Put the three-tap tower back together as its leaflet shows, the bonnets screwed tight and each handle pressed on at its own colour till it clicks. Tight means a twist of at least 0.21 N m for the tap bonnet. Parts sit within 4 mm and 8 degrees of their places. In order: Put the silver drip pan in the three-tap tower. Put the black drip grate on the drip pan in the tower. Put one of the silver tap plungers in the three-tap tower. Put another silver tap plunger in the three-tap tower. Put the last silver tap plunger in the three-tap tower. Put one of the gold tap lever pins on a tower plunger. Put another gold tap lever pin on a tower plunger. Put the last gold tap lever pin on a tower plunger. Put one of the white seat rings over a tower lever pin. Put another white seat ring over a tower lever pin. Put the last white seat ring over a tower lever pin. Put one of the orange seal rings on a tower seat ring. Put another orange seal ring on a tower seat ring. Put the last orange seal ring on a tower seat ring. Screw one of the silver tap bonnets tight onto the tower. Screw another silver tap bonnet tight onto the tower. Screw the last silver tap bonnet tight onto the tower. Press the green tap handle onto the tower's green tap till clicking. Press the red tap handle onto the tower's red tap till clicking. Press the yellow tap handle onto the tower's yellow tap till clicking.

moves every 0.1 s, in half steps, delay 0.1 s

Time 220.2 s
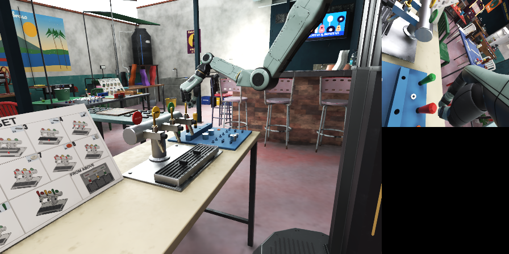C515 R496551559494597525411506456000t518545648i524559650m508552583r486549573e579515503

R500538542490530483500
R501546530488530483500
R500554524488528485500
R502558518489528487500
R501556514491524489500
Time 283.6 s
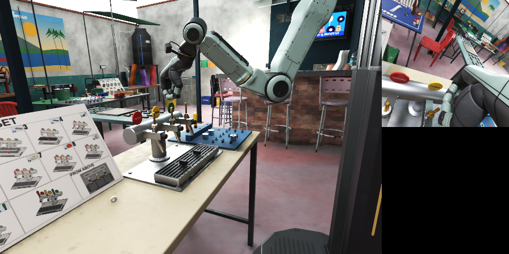C515 R480530461497600496439501579000t522547628i525563630m508552588r486549578e574521454

Rr500501497
R498496496500498500500m500501497
R491486489500492500500
R484482477502482500500
R476486464502474500500
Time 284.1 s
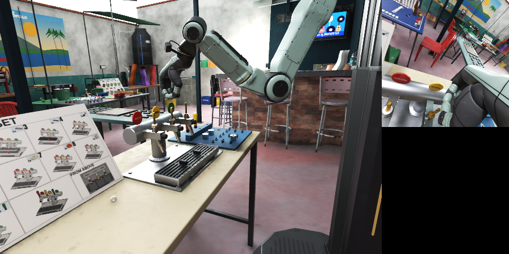C515 R479529460497600496437501578000t522547628i525563630m508553583r486550574e573521453

R472494457500468502500
R467500453500464502500
R465504449502462500500
R465504447502462502500
R464510443500462502500
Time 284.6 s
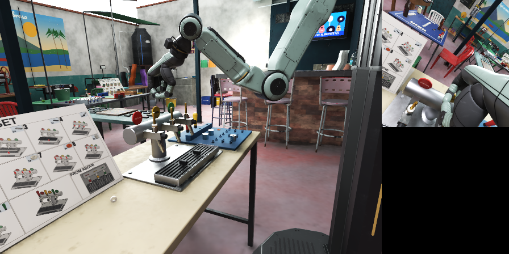C515 R473528449498600497419500558000t522547628i525563630m508553583r486550574e569519451

R462520439500462502500
R459530434500462502500
R456540426500462502500
R454548422500462504500
R454554422498462504500t500501499
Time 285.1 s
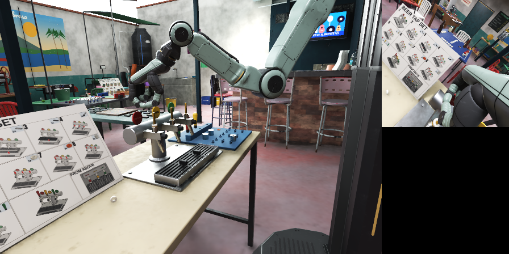C515 R461534430499600499402499522000t522547628i525563630m508553583r486550574e566517448

R455558428498462504500
R457562436498460504500
R458564442498462504500
R458568446498462504500
R461566450498464504500
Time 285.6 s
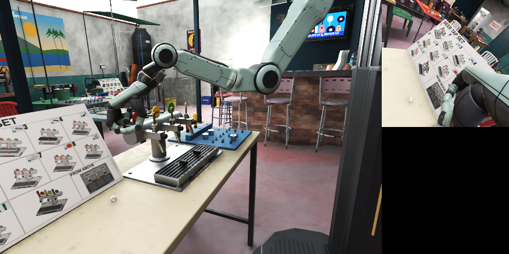C515 R448550411498600499401498485000t522547628i525562630m508553582r486550574e559512445

R464560457498466504500
R468554461498470504500
R473548467498474502500
R477540472498478502500
R484524483498486502500
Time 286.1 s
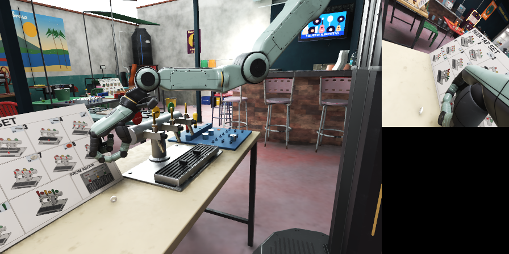C515 R439566399498600499410497456000t522547628i525562630m508553582r486550574e548502441

Ri500499500
hold
hold
hold
R500508500e502510500
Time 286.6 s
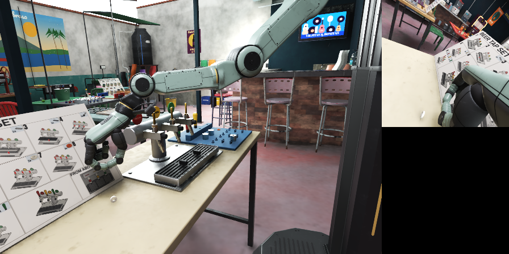C515 R437569397497600498413496450000t522547628i525563631m508553582r486550574e544498441

R500524500e502524500
R500540500e500538500
R500548500e500544500
R500550500e500544500
R500544500e500542500
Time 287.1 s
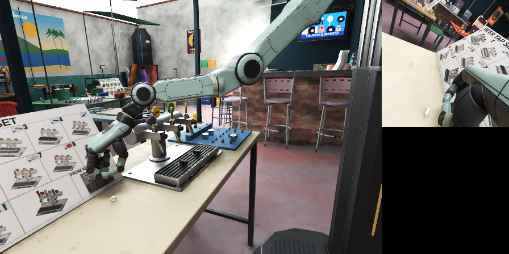C515 R437577397497600498413496450000t522547628i525563631m508553582r486550574e544505441

R500532500e502544500
R500514500t501502500i501498499e502528500
hold
Ri500498499
R500502500t500502499
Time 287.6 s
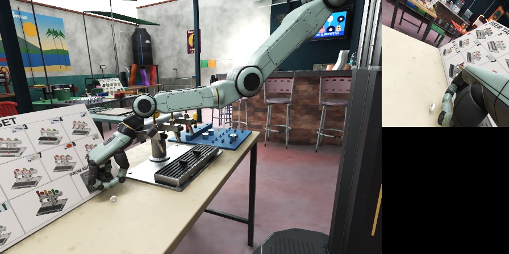C515 R437584397497600498413496450000t522547628i526562631m508553582r486550574e544514441

hold
hold
R500506502
R500514502500498502500
R500522502
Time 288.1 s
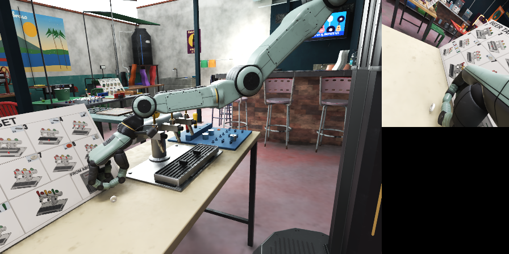C515 R437585397497600498413496450000t522547628i525562631m508553582r486550574e544513441

R500526502500496500500
R502524500
R502520500500498500500t500501499
R504514496i500499499
R505506493
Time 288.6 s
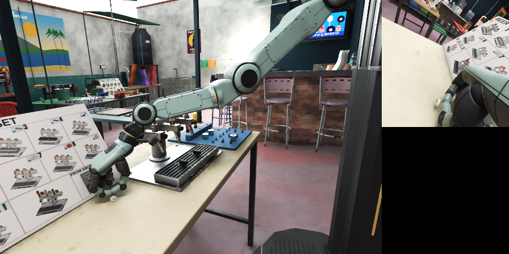C515 R437591397497600498414496448000t522547628i525562631m508553582r486550574e542511441

R507502491
R507500491
R507496491
R507494491
R505492493
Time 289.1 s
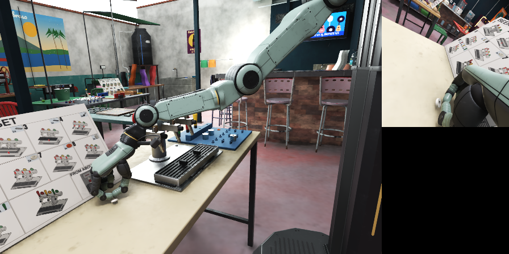C515 R439592395496600498415496448000t522547628i525563630m508553582r486550574e544512440

R502488496
R502492498
hold
hold
hold
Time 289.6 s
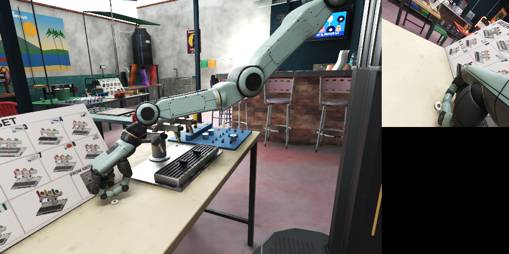C515 R440590394496600498415496448000t522547628i525563630m508553582r486550574e545514439

R502498498500506500500
R504498496500512502500t500497500i499505500m500500502r500499502
R505498493500518502500t500490502i499512500m500500503r500499505
R505498493500520500500t500489501i498514500m499501504r500499506
R505498493500518500500m500500503
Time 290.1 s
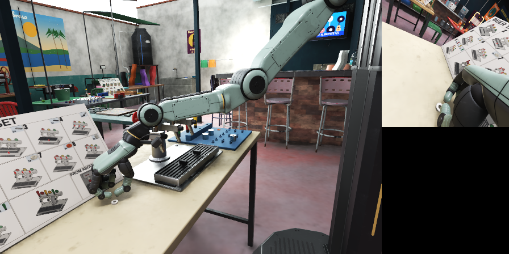C515 R440589393495600498410495457002t522541629i524571630m508553585r487549577e548516439

R504498496500516500500i499505500m500500503
R504498498500510500500
Ri500500501m500500502
R500500500i500499500
hold
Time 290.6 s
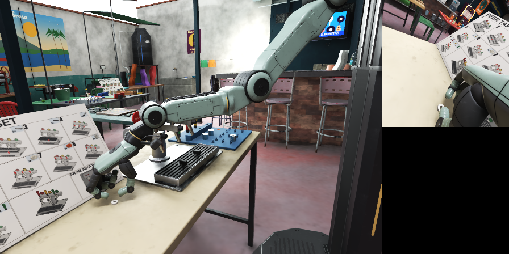C515 R441589392495600498406495466011t522535629i523578631m508553589r487548580e550518437

R500502500
R498506500
R498512502
R496516502
R496518502500500498500
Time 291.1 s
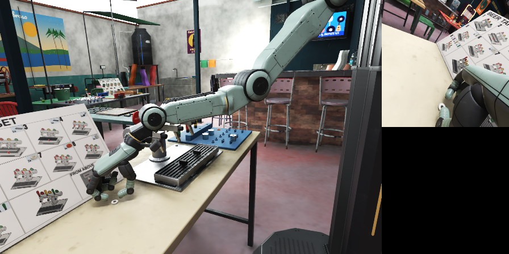C515 R441591392496600498406495466011t522535629i523578630m508553589r487548580e549517437

R498516500
R500512500
R500506500
hold
hold
